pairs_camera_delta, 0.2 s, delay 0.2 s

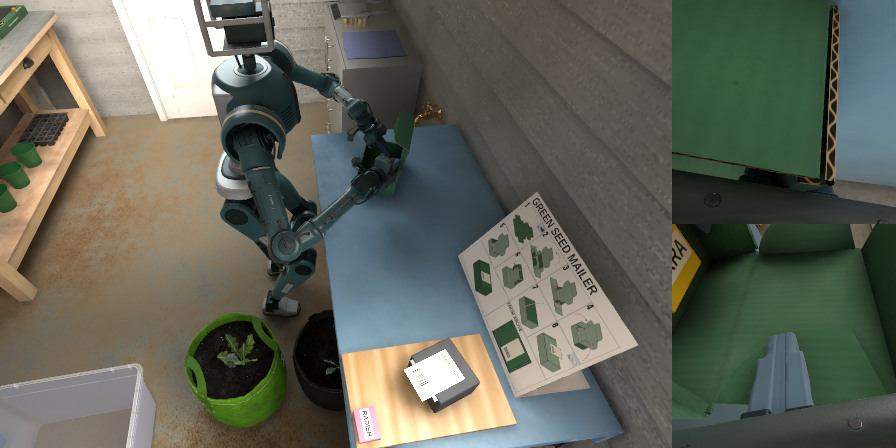R 204 -208 1301, 60 -46 66, 12 -76 -64, 0. L 200 -280 1492, 60 63 49, 24 -73 64, 9. Base. Camera 975, 0 -65 -76

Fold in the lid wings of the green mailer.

R: position x=-43 y=+35 z=-27 rotation rx=-3.3 ry=-7.6 rz=-10.3 grip=+14 | L: position x=-4 y=-4 z=-5 rotation rx=-0.4 ry=-0.3 rz=+1.1 grip=+19 | base forward=+0 left=+0 turn_left=+0.0
